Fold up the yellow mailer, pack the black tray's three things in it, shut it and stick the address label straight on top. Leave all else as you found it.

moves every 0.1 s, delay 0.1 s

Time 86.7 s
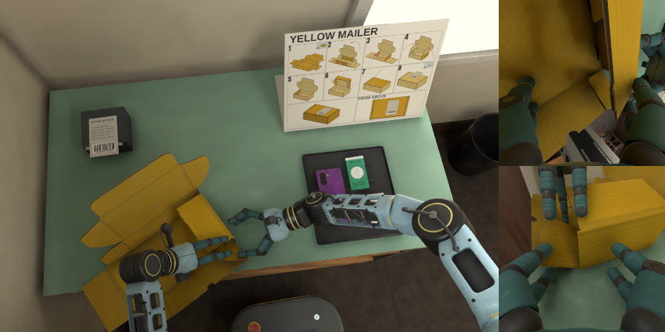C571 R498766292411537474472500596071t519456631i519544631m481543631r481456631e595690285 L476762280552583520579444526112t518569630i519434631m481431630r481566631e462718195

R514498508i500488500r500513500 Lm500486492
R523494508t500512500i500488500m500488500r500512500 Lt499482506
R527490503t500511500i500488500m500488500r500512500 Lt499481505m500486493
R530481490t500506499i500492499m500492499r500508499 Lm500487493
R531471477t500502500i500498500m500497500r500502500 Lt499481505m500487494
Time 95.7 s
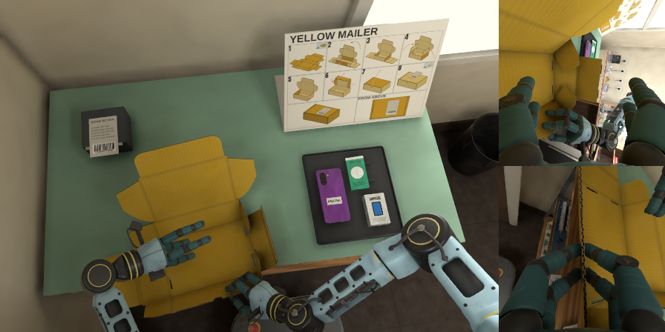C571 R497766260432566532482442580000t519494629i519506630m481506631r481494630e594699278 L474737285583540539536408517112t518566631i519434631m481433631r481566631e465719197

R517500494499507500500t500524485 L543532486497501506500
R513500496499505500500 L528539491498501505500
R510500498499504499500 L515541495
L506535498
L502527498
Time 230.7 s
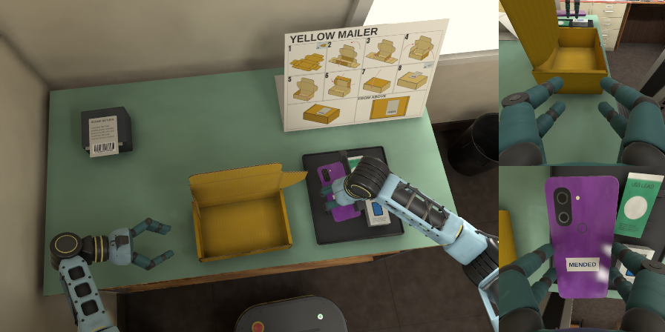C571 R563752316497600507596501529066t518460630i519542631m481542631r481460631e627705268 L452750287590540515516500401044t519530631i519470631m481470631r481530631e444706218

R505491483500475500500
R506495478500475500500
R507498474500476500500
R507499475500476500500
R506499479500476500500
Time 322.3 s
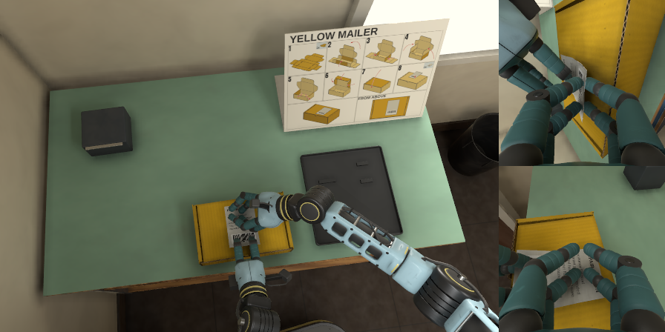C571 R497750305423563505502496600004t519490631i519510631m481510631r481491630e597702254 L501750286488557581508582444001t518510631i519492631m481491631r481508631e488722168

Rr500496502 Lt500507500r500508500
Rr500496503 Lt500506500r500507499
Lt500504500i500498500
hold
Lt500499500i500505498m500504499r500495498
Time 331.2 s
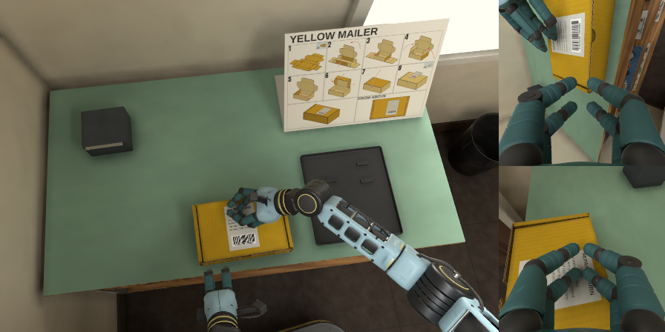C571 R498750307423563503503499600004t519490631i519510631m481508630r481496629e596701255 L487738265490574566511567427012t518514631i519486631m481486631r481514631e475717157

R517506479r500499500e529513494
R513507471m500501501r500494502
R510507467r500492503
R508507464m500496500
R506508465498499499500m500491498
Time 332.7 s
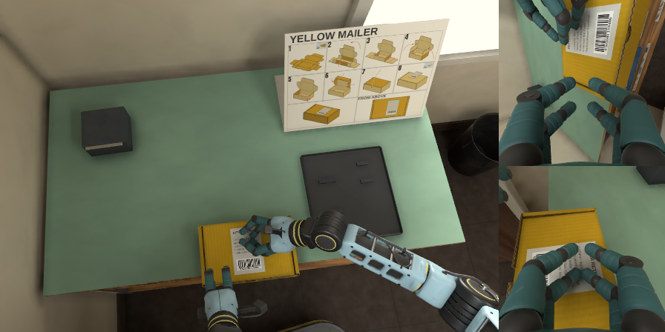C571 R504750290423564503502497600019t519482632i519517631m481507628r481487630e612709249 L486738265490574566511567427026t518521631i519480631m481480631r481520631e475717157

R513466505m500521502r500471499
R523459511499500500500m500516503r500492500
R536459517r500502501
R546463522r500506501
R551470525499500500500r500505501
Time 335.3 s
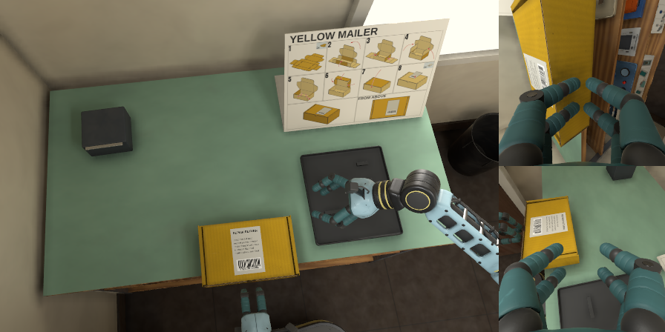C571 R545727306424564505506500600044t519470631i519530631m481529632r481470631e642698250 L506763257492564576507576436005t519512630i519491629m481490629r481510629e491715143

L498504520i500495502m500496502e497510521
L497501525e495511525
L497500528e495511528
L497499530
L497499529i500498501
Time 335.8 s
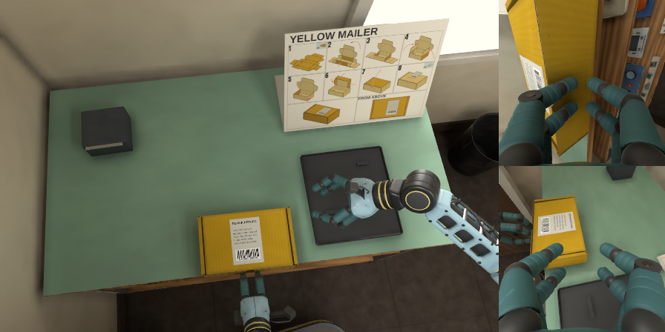C571 R545727306424564505506500600044t519470631i519530631m481529632r481470631e642698250 L505765268492565576507576436011t519514631i519487631m481487631r481514631e490719153

L497499526
L497499520i500498501m500498501
L498499512m500498500
Li500498500m500499500
Lm500499500
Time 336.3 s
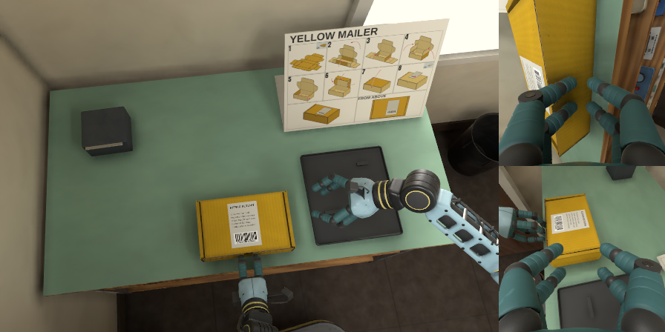C571 R545727306424564505506500600044t519470631i519530631m481529632r481470631e642698250 L504765276492565576507576436012t519514631i519486631m481486631r481514631e489721160

L500499500
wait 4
R499499499 L498500499
Lm500498501
hold
hold
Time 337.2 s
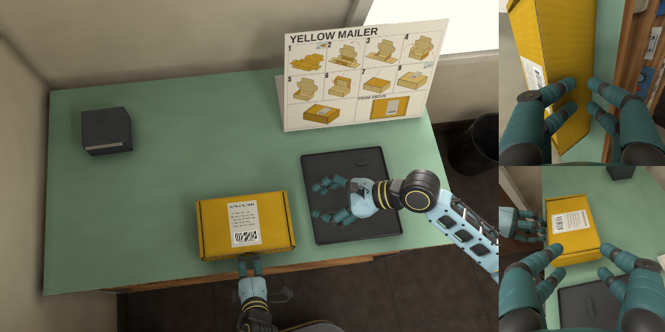C571 R545727306424564505506500600044t519470631i519530631m481529632r481470631e642698250 L504764276492565576507576436012t519514631i519486631m481486631r481514631e489721160

Li500500501
Li500501500
hold
L500496497m500499500
L501490491500499500500
L501480490498499500500
L501469493494499499500m500501500
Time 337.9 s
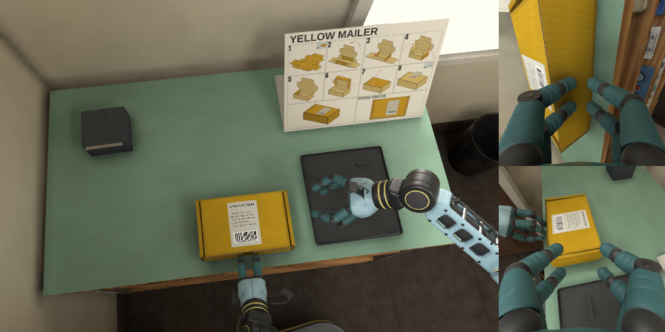C571 R545727306424564505506500600044t519470631i519530631m481529632r481470631e642698250 L504763274492565576507576436012t519514631i519486631m481485631r481514631e489721159

L500463501488499499500
L499461509482500498500
L498467519478500497500
L497475529476500497500
L497486535478501497500
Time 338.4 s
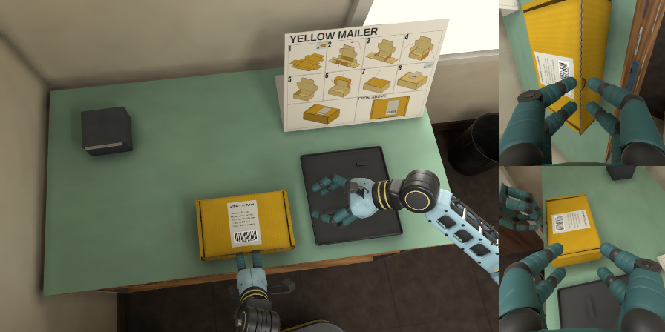C571 R545727306424564505506500600044t519470631i519530631m481529632r481470631e642698250 L503749277492579561510561422012t519514631i519486631m481486631r481514631e489722168

L498495537482501498500
L498503532487500498500
L498509523
L498512513497500499500
L499513506
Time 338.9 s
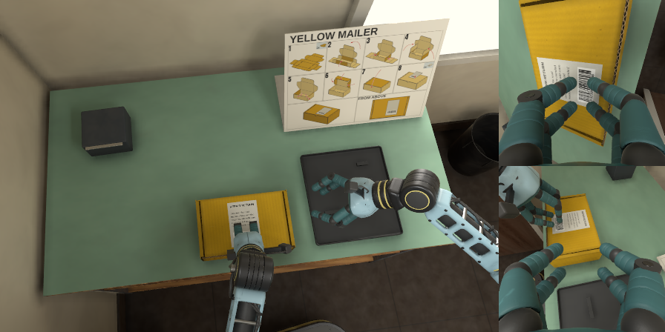C571 R545727306424564505506500600044t519470631i519530631m481529632r481470631e642698250 L502751290495591542511542410012t519514631i519486631m481486631r481514631e492720194

L499511502
hold
L499504499500500500500
hold
R499500500 Lt500502501r500503501
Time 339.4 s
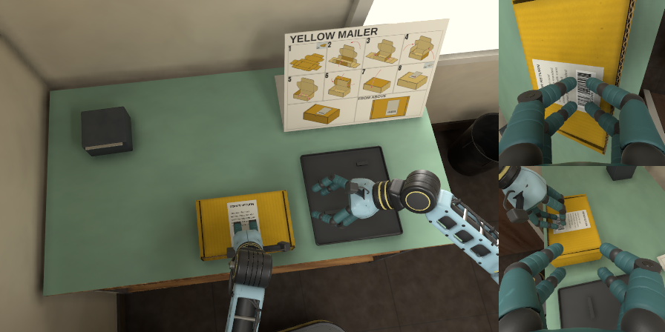C571 R545726306424564505506500600044t519470631i519530631m481529632r481470631e642698250 L502753291495591542511542410010t519512630i519486631m481486631r481512630e492720194

Lt500503502r500504501
hold
L499503502t500504502r500505502
L499503504r500505502
L499504509r500505502
L498504513t500504502
L497504517r500505502
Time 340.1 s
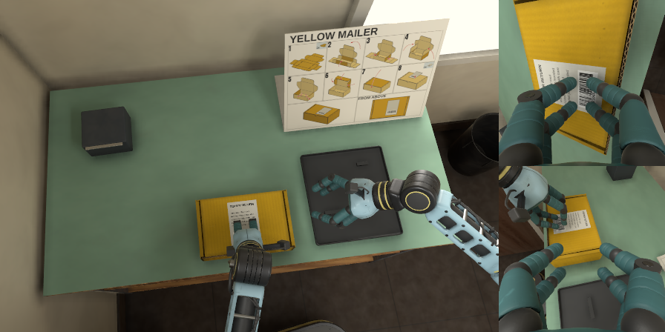C571 R545726306424564505506500600044t519470631i519530631m481529632r481470631e642698250 L502752292495591542511542410011t519513631i519486631m481486631r481513631e492719197

L496504520t500504502
L496504522t500505502
L496504524
L496504524r500505502
L496504524
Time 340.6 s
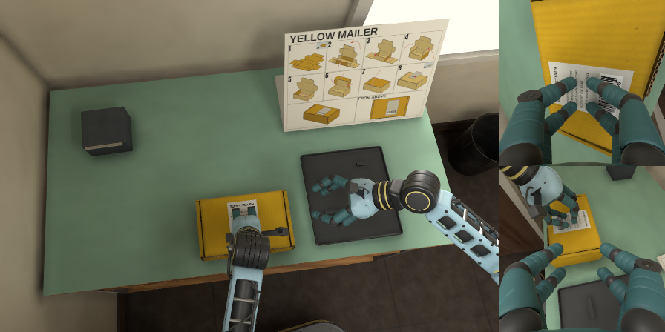C571 R545726306424564505506500600044t519470631i519530631m481529632r481470631e642698250 L501752300495591542510542410011t519513631i519486631m481486631r481514631e492717203

L496504524
L496504524t500505501
L496505523
L496505521
L497505515
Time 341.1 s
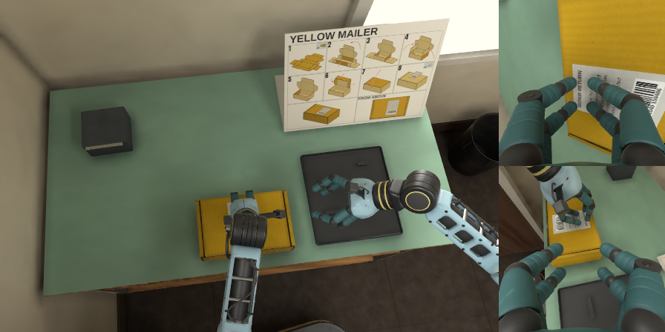C571 R545726306424564505506500600044t519470631i519530631m481529632r481470631e642698250 L500752310495591541511542410013t518515631i519486631m481486631r481514631e493711213

hold
hold
Lt500503502
hold
Lt500502502
L498501501t500515501i500489500m500489500r500516501
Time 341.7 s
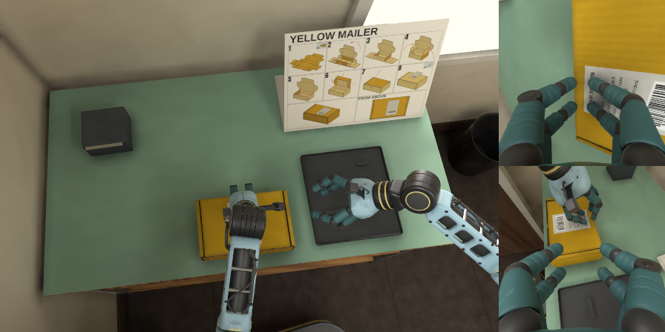C571 R545726306424564505506500600044t519470631i519530631m481529632r481470631e642698250 L500751313495591542510542410013t518515631i519486631m481486631r481515631e493710215

L498493500t500523500i500484500m500484500r500524500
L497482495t500525499r500526499
L494473486502500500500t500520499r500522499
L488466475505500501500t500508499r500507499
L481466464507500501500t500494500r500494500
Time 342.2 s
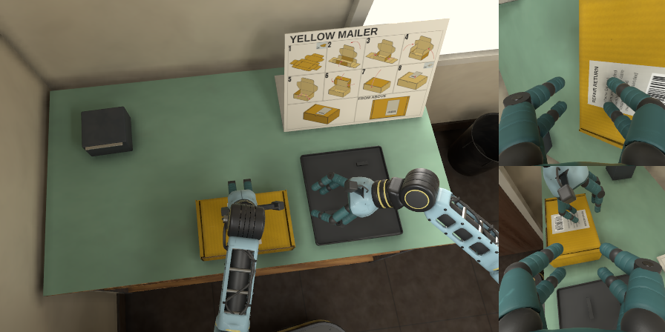C571 R545727306424564505506500600044t519470631i519530631m481529632r481470631e642698250 L498744311495590544510544411054t519541631i519471631m481471631r481540631e492712212

L475469455508500501500t500490500r500490500
L471474451509500501500
L469478449510500501500r500495500
L470482449510500502500t500498500
L473486453509500502500
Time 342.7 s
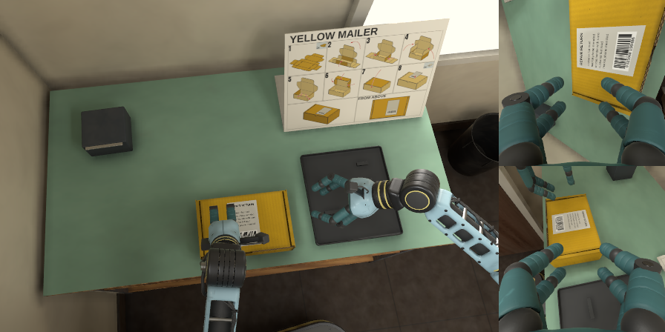C571 R545727306424564505506500600044t519470631i519530631m481529632r481470631e642698250 L487733292494583555510556418044t519531631i519470631m481470631r481531631e484720192

L478491462507500502500
L484495473505499501500
L491497485
L496499493
hold
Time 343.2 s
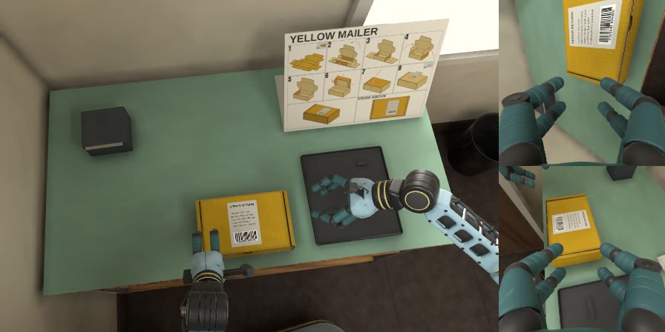C571 R545727306424564505506500600044t519470631i519530631m481529632r481470631e642698250 L481730282493579561509562422044t519530631i519470631m481470631r481530631e481721180

hold
hold
hold
hold
hold
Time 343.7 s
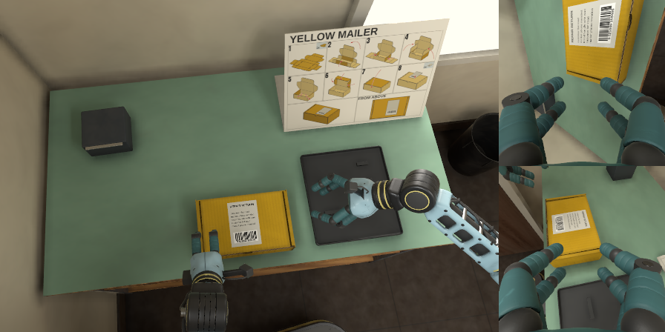C571 R545727306424564505506500600044t519470631i519530631m481529632r481470631e642698250 L480730281493579561509561422044t519530631i519470631m481470631r481530631e481721179

hold
hold
hold
hold
hold
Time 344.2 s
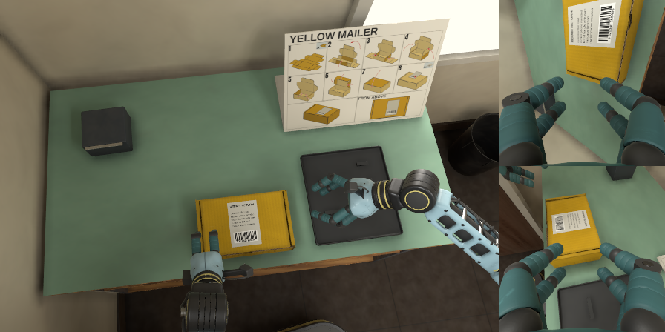C571 R545727306424564505506500600044t519470631i519530631m481529632r481470631e642698250 L480730281493579561509561422044t519530631i519470631m481470631r481530631e481721179

done
